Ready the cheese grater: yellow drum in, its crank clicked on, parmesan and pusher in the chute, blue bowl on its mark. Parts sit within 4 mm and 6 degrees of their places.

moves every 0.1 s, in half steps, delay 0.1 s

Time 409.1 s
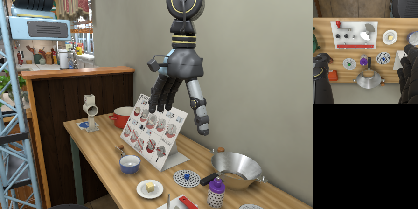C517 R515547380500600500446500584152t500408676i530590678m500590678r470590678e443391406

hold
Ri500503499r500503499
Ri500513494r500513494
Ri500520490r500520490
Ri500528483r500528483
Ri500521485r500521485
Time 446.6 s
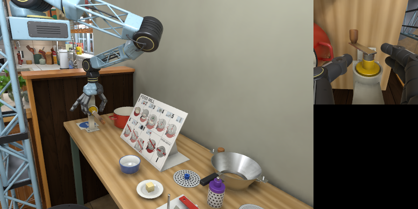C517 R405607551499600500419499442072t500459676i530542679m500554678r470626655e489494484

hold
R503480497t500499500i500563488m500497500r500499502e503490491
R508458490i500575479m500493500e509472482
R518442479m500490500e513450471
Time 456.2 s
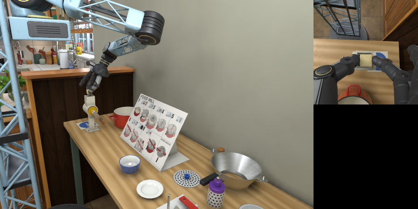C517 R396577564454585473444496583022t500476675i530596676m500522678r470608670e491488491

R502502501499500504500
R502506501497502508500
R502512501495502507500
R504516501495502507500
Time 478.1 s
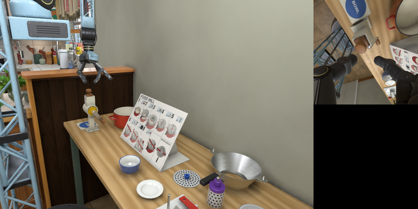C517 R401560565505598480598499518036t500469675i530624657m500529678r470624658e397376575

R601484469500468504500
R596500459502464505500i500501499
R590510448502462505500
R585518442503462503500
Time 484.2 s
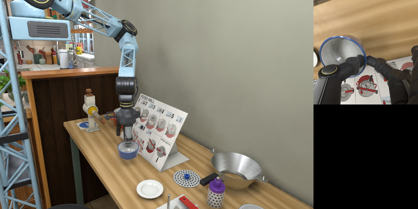C517 R466615474501600500471500596000t500488674i530602673m500508676r470598675e452491571

R484418573500492500500e447416563
R484422577499486502500i500497501e433418567
R485426582500480500500i500496502m500463476e420424566
R484430584498474499500
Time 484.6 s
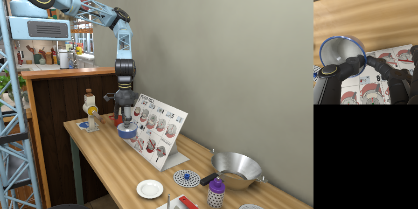C517 R462598490501600500463500593000t500488674i530600674m500508676r470595676e440473585

R483432586498470499500i500496502
R485434588498468499500
R484438590498468499500e389426546
R483442592499468497500e384436538
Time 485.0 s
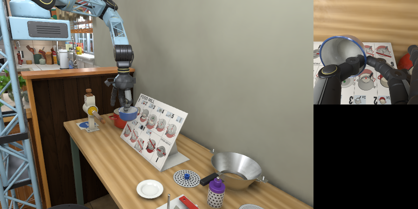C517 R459583509502600499443502582000t500488674i530596676m500508676r470595676e419457598

R481444593499468497500e385434528
R480448595499468497500e386432520
R477452596498470499500e387434512
R475456597498470499500e387438505
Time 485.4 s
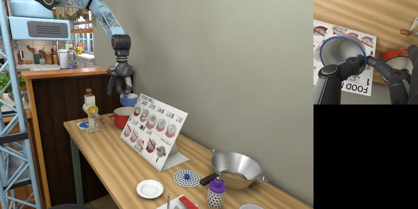C517 R454572529504600499425503566000t500488674i530596676m500508676r470595676e394442605

R472460600499468497500e388444497
R469468602499468497500e389450493
R465472602499468497500e393458488
R459482600499468497500e399468486
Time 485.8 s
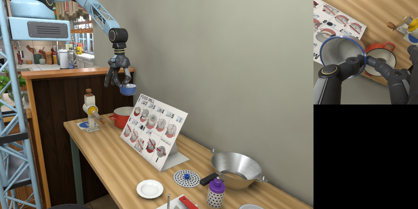C517 R448564551505600499412505546000t500488674i530596676m500508676r470595676e370429605

R453490598501468498500e404476484
R448500596501466498500e406488482
R443508592499466497500e409494481
R435520585499466497500e413504481
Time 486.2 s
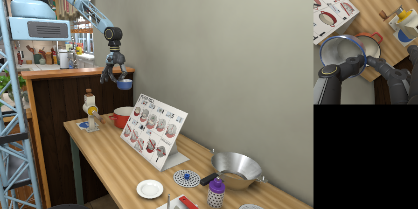C517 R437563572507600500403507523000t500488674i530596676m500508676r470595676e348424602

R427530577501468498500e418514480
R423540565501470498500e420522481
R419548558501472498500e424528481
R419556545499480497500e430534481
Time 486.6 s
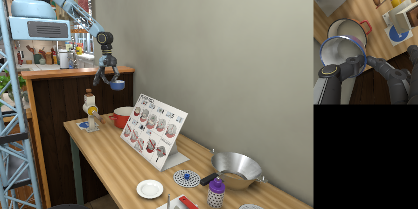C517 R421570588508600500400508499000t500488674i530596676m500508676r470595676e330426598

R419560536500488500500e437538481
R416564525500492500500
R417568518
R417570510
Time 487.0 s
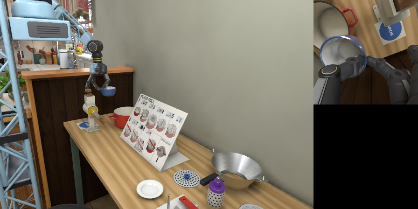C517 R403584595509600500401509490000t500488674i530596676m500508676r470595676e315434594

R419572506e450546479
R420572498e447550476
R422574492e451552476
R425576485e456554475
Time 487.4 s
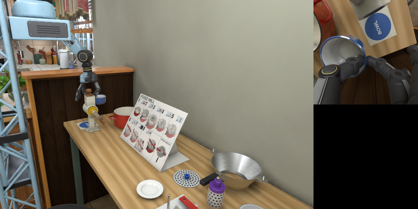C517 R386600596509600500401509490000t500488674i530596676m500508676r470595676e305444589

R426578481502500501500e455554473
R434576476e455560471
R442572472
R458564470e495534496
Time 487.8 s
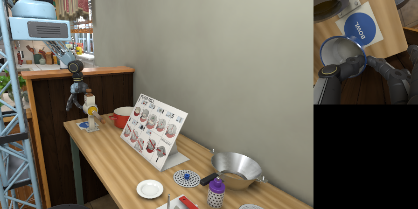C517 R371617592509600501401509490000t500488674i530596676m500508676r470595676e295456584

R473554469e506532502
R493540472
R503528475
R504514484
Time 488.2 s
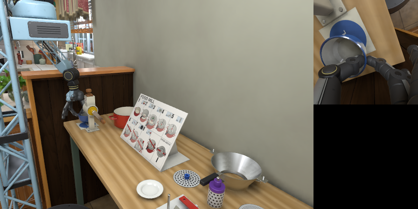C517 R366629585509600501401509490000t500488674i530596676m500508676r470595676e293466582

hold
hold
hold
R510506489499500497500
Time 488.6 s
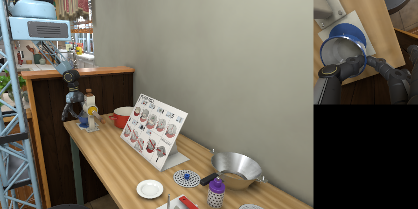C517 R367630585508600501401508490000t500488674i530596676m500508676r470595676e293467582

R520512482500500496500
R517518483
R508518490
hold
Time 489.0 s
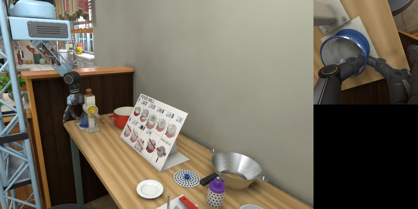C517 R370633582510600501401510490000t500488674i530596676m500508676r470595676e293471581

R501502498
hold
hold
Rt500520490i500499500m500471484
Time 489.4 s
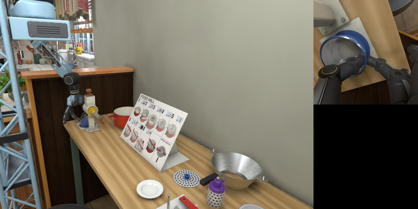C517 R370634581510599501401510490000t500488674i530596676m500508676r470595676e293473581

Rt500507497m500490496e513490511
R500498500t500499500i500501500m500499500e519482518
Ri500501500m500501500e518486515
hold
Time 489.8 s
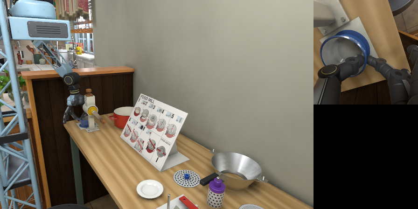C517 R370634581510599501401510490000t500486675i530596676m500510677r470595676e295471583

R500496500t500500499m500500499
R500480500t500498499m500502499
R500460500t500493500i500509495m500508500r500510495
R499438504t500488501i500516491m500514501r500516491
